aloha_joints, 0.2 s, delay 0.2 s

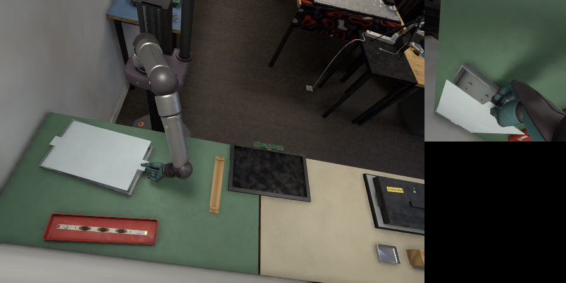R joints -29 69 2 69 -38 77 -34, 516 99 942, -9 -99 -14, 1 14 -99, 0, tips 14 44 122, 23 54 124, 5 54 124, -10 43 56, -22 42 51. Torso joints 798. Base. Camera 852 314 1922, -48 7 -87, -16 97 16
[-0.503, 1.196, 0.044, 1.200, -0.672, 1.341, -0.586, 0.00, 0.014, 0.044, 0.122, 0.023, 0.054, 0.124, 0.005, 0.054, 0.124, -0.010, 0.043, 0.056, -0.022, 0.042, 0.051, 0.798, 0.000, 0.000, 0.000]

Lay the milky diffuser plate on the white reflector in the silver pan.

[-0.387, 1.140, 0.114, 1.307, -0.618, 1.100, -0.603, 0.00, 0.020, 0.089, 0.087, 0.019, 0.035, 0.114, 0.004, 0.031, 0.110, -0.010, 0.043, 0.056, -0.021, 0.041, 0.052, 0.798, 0.000, 0.000, 0.000]
